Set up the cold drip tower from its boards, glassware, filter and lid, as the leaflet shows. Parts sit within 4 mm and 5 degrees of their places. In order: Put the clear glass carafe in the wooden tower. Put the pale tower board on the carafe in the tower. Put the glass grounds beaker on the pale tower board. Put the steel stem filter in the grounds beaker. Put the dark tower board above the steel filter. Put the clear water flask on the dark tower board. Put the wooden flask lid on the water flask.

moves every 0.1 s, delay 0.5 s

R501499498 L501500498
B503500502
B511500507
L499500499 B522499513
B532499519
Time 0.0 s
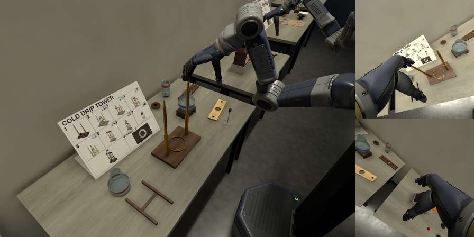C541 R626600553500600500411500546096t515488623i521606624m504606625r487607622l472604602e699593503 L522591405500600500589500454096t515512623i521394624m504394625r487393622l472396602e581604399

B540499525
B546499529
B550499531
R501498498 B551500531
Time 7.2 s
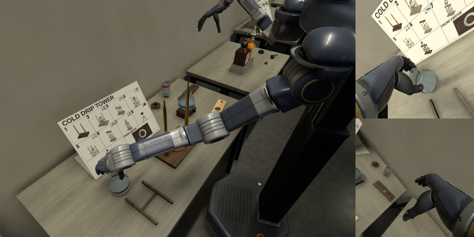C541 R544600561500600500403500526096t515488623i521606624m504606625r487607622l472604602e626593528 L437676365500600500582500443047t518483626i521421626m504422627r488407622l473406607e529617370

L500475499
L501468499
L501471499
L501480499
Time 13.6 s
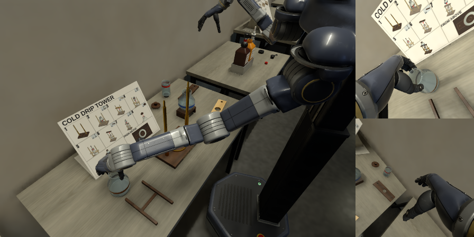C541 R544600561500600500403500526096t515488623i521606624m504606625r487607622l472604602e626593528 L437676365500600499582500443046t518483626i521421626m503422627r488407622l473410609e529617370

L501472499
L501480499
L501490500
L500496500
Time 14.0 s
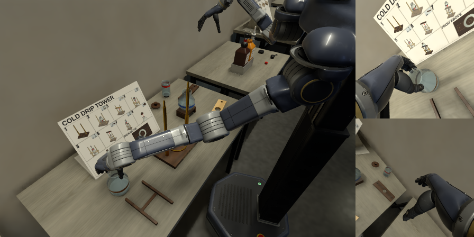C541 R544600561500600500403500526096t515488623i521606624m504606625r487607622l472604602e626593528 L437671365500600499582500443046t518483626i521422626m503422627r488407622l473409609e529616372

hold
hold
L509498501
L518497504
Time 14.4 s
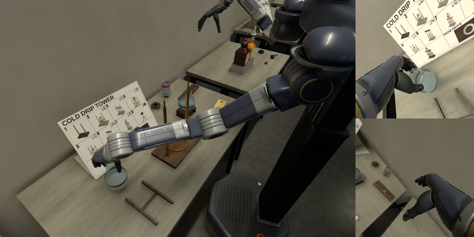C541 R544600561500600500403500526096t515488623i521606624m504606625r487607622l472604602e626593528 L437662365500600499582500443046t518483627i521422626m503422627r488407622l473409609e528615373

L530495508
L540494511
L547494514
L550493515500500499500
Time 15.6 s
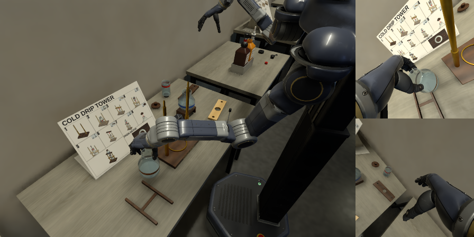C541 R544600561500600500403500526096t515488623i521606624m504606625r487607622l472604602e626593528 L475657377499600499582500443046t518483627i521422626m503422627r488407622l473409608e563635378

L541500532
L535502538500500499500
L528504542
L519507544500500499500
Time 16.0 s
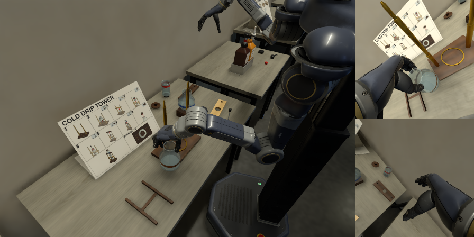C541 R544600561500600500403500526096t515488623i521606624m504606625r487607622l472604602e626593528 L497654385499600498582500443046t518483627i521422626m503422627r488407622l473409608e584639362

L500512543
L482516539
L472518532
L470517524
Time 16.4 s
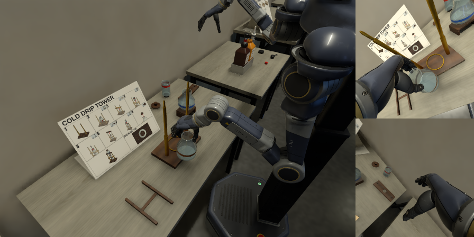C541 R544600561500600500403500526096t515488623i521606624m504606625r487607622l472604602e626593528 L512655401500600498582499443046t518483627i521422626m503422627r488407622l473408608e590638349

L475513515
L484508509
L492504504
L496501501
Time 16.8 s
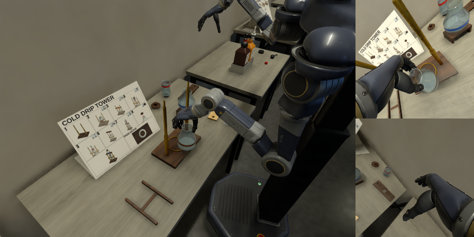C541 R544600562500600500403500526096t515488623i521606624m504606625r487607622l472604602e626593528 L507662419501600497582498443046t518483627i521422626m503422627r488407622l473408608e584640360

L498500499
hold
hold
hold
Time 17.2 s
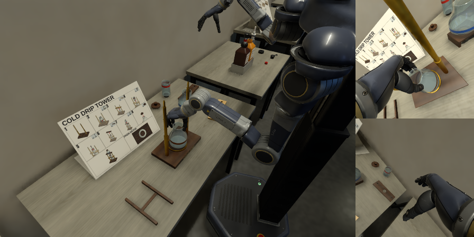C541 R544600561500600500403500526096t515488623i521606624m504606625r487607622l472604602e626593528 L499667424501600498582498443046t518483627i521422626m503422627r488407622l472408608e580639368

L500503499
L500508499
L500509498
L501508498
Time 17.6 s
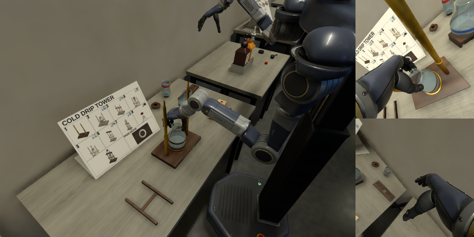C541 R544600561500600500403500526096t515488623i521606624m504606625r487607622l472604602e626593528 L498667424501600498582498443046t518483627i521422626m503422627r488407622l472408608e580639368

L501505499
hold
hold
hold
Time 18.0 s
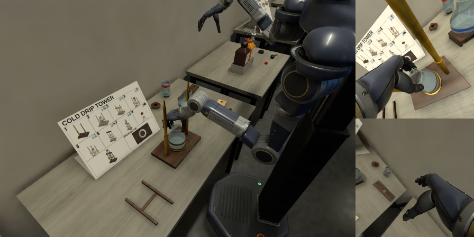C541 R544600561500600500403500526096t515488623i521606624m504606625r487607622l472604602e626593528 L498670424501600498582498443046t518483627i521422626m503422627r488407622l472408608e580639368

R502506494t500508501i500492501m500492500r500492500l500494503 Lt499497499i500504500m500505499l500499500
R503514488500501500500t500511501i500488501m500488500r500488500l500491505 Lt501500500i500500501m500501500l500500501
R506525480500502500500t500511501i500488501m500488500r500488500 L501499499t500501500i500498500m500498500r500498500l500499499
R508534474500502500500t500505500i500496500m500495500r500495500l501494503 L501497498t500502500i500497500m500497500r500497500l500498499
R509539470501503501500m500499500r500496500e515535472 L501490498t500503500i500496499m500496500r500495500l500495498
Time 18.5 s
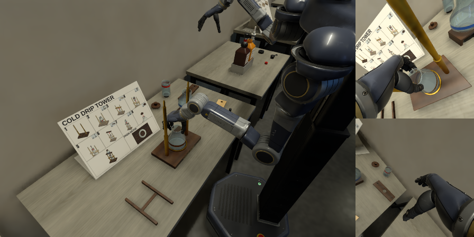C541 R544600561500600500403500526096t515488623i521606624m504606625r487607622l472604602e626593528 L498671424501600498582498443046t517483627i521422626m503422627r488407622l472407608e580639367

R509541468501503501500t500509501i500496500m500498500e513537467 L501481498500499500500t500508498i500493499m501493499r500492500l500493497
R509542467500502501500t500502500i500498500e501546457 L506471496500498500500t499513498i500487499m501487499r500490500l499489495
R509543467500502500500t500509500i500497500m500497500e488553446 L512463492500497501500t498511498r500492500l499491495
R509543467500503500500t500498500i500501500m500499500e479552435 L524464484500493503500t498506499i500495499m501495499
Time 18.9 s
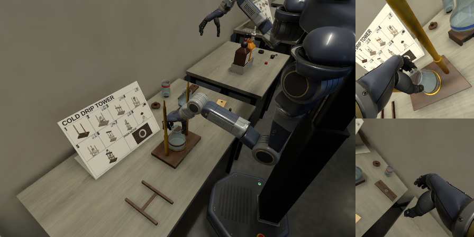C541 R546608555500600500404500528079t515499624i521593626m504594625r488595622l472596607e629603522 L498671424501600498582498443050t517486626i521420627m503421627r488406622l473409608e580639367

R509542467500503500500t500498500e472546425 L534470475500489505500i500501500l500498499
R509541468500503500500e466536419 L531476467500487506500r500501500l499500500
R508539469500502500500e463523417 L522480463500487505500t500499500r500503500l500502501
R507539469500502500500e459510416 L509484458500487505500r500505500l500504502
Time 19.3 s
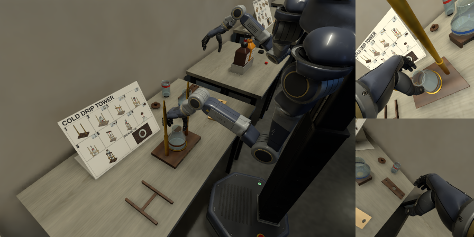C541 R550627542499600500405499531072t515504625i521591626m504592625r488592622l473593608e631623503 L500661423501600498583498445070t517495625i521410626m503411626r487396622l472401605e580639368

R507541470500503500500e461498418 L497487455500487506500r500506500l500504502
R508542469500503500500e471489426 L489490451500486506500r500506500l500505502
R510544467500502500500e487483435 L487490449500486505500r500506500l500505502e512495480
R511544467500502500500e498480445 L487489448500487505500r500507500
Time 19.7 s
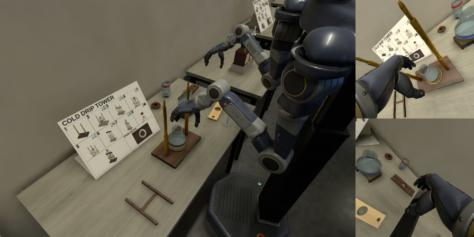C541 R553645529498600501407498536073t515503625i521591626m504592625r488592622l473593608e617639468 L511649412493600498591505459075t515499624i521408626m504408625r487394622l472398604e586639353

R510544468500503499500 L487488449499487506500r500506500
R509543472 L487488449499487506500
R507543478500502500500 L488488449500487506500
R504536486 L490487449500487506500
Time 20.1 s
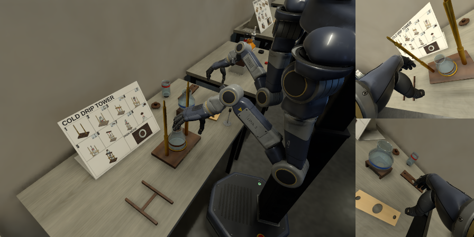C541 R556663516497600501408497540073t515503625i521591626m504592625r488592622l473593608e604635435 L509643392485599496597514478074t515498624i521409626m504408625r488402622l472404606e592637342

R502525494e497497495 L491485450500487506500e509498501
R501514499 L492484450499487506500e504501506
R501505500 L492483450499486507500e500504512
L493482449500486507500e494506518
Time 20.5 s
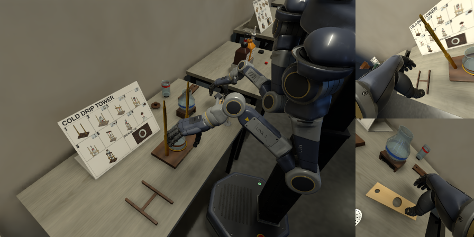C541 R560683503498600501410498543073t515503625i521591626m504592625r488592622l473593608e604627419 L503638369478597492598521497074t515498624i521409626m504408625r488408622l472407607e598635339

L495482450500487506500
L496481453500488506500
L496482456499488506500
L497483457499488505500e445504561
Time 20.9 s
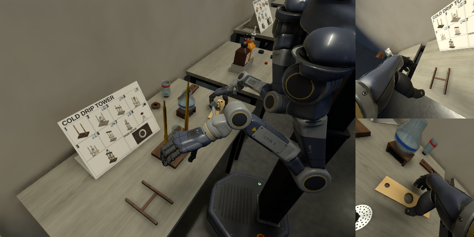C541 R561693500498600501410497543073t515503625i521591626m504592625r488592622l473593608e604626418 L499632347472595487594530516074t515498624i521409626m504408625r488408622l472407607e600635342

L497482455500487505500e428495562
L497479453500487506500
L497479453499488506500
L498482458499489505500
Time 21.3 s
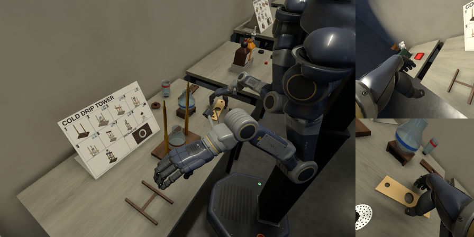C541 R561692500498600501410497543073t515503625i521591626m504592625r488592622l473593608e604626418 L496624325466592482586538534074t515498624i521409626m504408625r488408622l472407607e590639357

L499487469499492503500
L500491482499495502500
L501495493
hold
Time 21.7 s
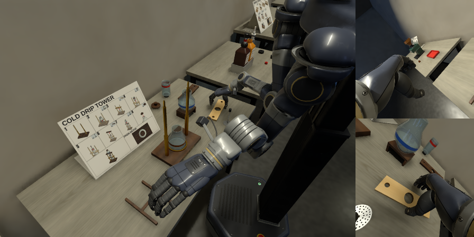C541 R561693500498600501410498543073t515503625i521591626m504592625r488592622l473593608e604626418 L494616305463590476575545549074t515498624i521409626m504408625r488408622l472407607e559634375

hold
hold
hold
L501500501
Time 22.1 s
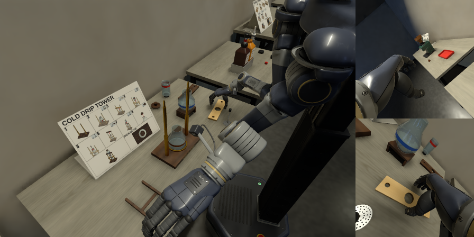C541 R561692500498600501410497543073t515503625i521591626m504592625r488592622l473593608e604626418 L493611293462588471567548556074t515498624i521409626m504408625r488408622l472407607e549631374

L502500502
hold
hold
hold
R500507501
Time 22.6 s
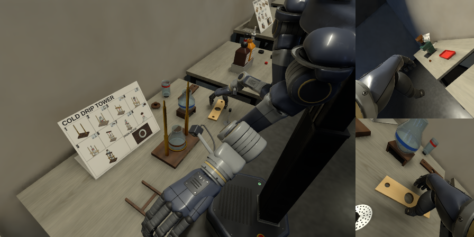C541 R561692500498600501410497543073t515503625i521591626m504592625r488592622l473593608e604626418 L493611293462588471567548556074t515498624i521409626m504408625r488408622l472407607e550631374

R500515501501500501500
R501517501
R501516500
R501510500500501500500
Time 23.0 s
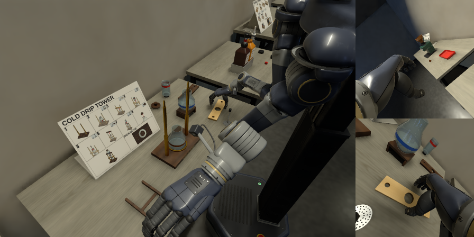C541 R561692500498600501410497543073t515503625i521591626m504592625r488592622l473593608e604626418 L493611294462588471567548556074t515498624i521409626m504408625r488408622l472407607e550631374

hold
hold
Rt500499500i500493500m500493500
Rt500503500i500486500m500489500
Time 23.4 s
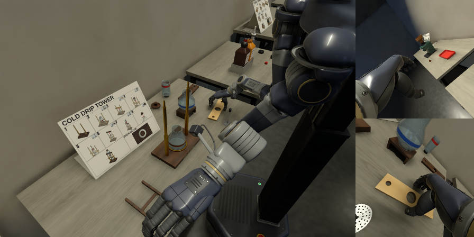C541 R561698500497600502410496543073t515503625i521591626m504592625r488592622l473593608e605627420 L493611294462588471567548556074t515498624i521409626m504408625r488408622l472407607e550631374

Rt502515500i500486500m500489500
Ri500489500m500490500
Ri500492500m500492500
Ri500491499
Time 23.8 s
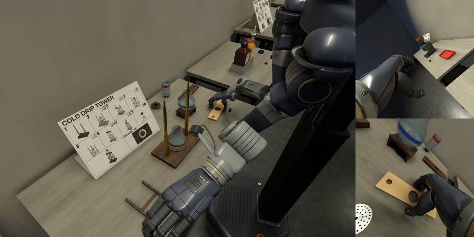C541 R561700500497600502410497544073t515503625i521591626m504591625r488592622l473593608e604627420 L493611293462588471567548556074t515498624i521409626m504408625r488408622l472407607e550631374

Ri500489498m500493500
Ri500489498m500491499
Ri500489498m500489498
R501501500i499489498m500489497
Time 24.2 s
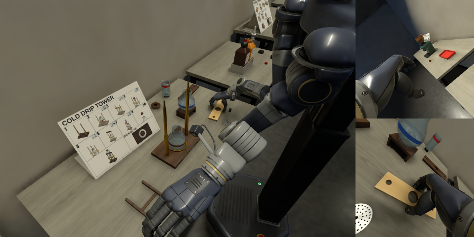C541 R561700500498600502410497544053t516509625i521577626m504578625r488592622l473593608e604627420 L494611293462588471567548556074t515498624i521409626m504408625r488408622l472407607e550631374

hold
Ri499491498m500492497
R501500500i499493498m500495497
R501494500i500495498m501497497
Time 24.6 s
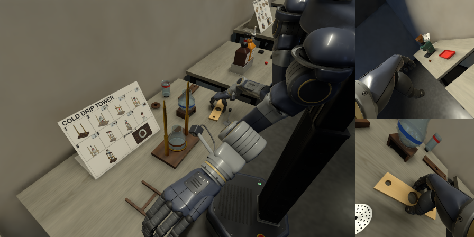C541 R561700500498600502410497544051t516508625i521574626m504575626r488592622l473593608e604627420 L493611294462588471567548556074t515498624i521409626m504408625r488408622l472407607e550631374

R501487500
R501476500e497496494
R501470500e496495494
R501474500i501502502m499501503
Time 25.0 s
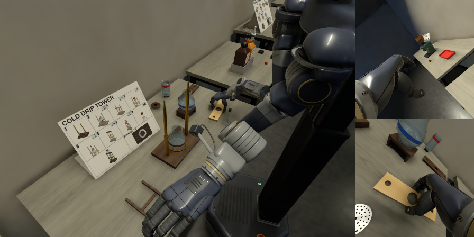C541 R561700501497600502410497544051t517506625i521572625m504572625r488592622l473593608e604627420 L493611294462588471567548556074t515498624i521409626m504408625r488408622l472407607e550631374

R501481500i501501502
R501490500m499499502
Ri500496500
Ri499493498m500493498
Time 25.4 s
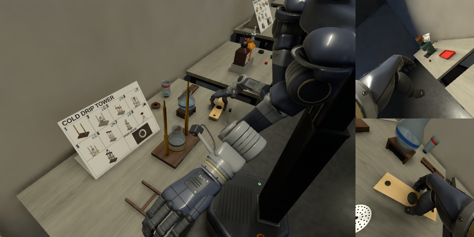C541 R561692500497600502410497544052t517506625i521572624m504573624r488592622l473593608e604626418 L493611294462588471567548556074t515498624i521409626m504408625r488408622l472407607e550631374

Rm501491497
hold
hold
R502499501
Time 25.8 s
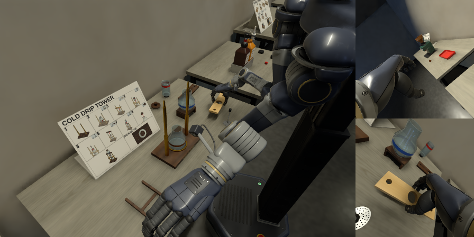C541 R561686500497600502410497544052t517510625i522577627m503577627r488592622l473593608e604625417 L493611294462588471567548556074t515498624i521409626m504408625r488408622l472407607e550631374

hold
hold
R501500500
hold
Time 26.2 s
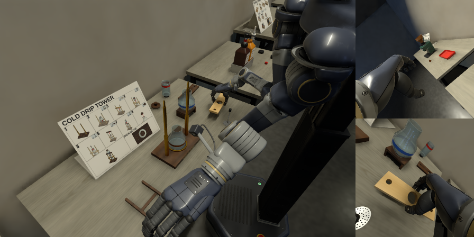C541 R561686500497600502410497544051t517508625i521575625m504574626r488592622l473593608e604625417 L493611294462588471567548556074t515498624i521409626m504408625r488408622l472407607e550631374

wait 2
Re512503502
Re520504504
Re520504505
Re519503505
R500499500e517502505
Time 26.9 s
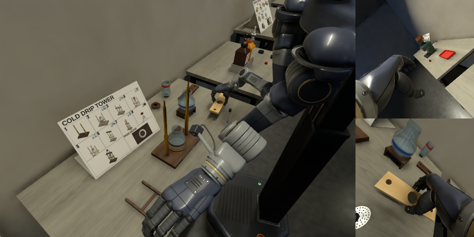C541 R561686500497600502410497544051t517508625i521575625m504574626r488592622l473593608e604625417 L493611294462588471567548556074t515498624i521409626m504408625r488408622l472407607e550631374

R496493498e510500502
R490486495e506499500
R481475491e506500500
R474466488500501500500
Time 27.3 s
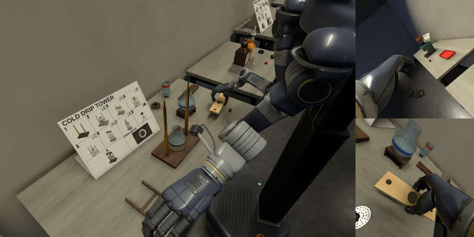C541 R561686500497600502410497544051t517508625i521575625m504574626r488592622l473593608e612627419 L494611294462588471567548556074t515498624i521409626m504408625r488408622l472407607e550631374

R470461486500502500500
R469459486
R468458486500501500500e496510516
R467458486500501500500e493514525
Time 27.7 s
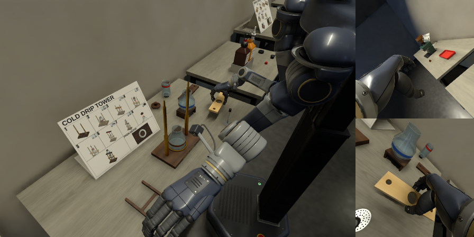C541 R558682499497600502410497544051t517508625i521575625m504574626r488592622l473593608e616627420 L493611294462588471567548556074t515498624i521409626m504408625r488408622l472407607e550631374

R470461487500502500500e493518535
R472464488e493521550
R477470490e495520562
R485479493e499515565
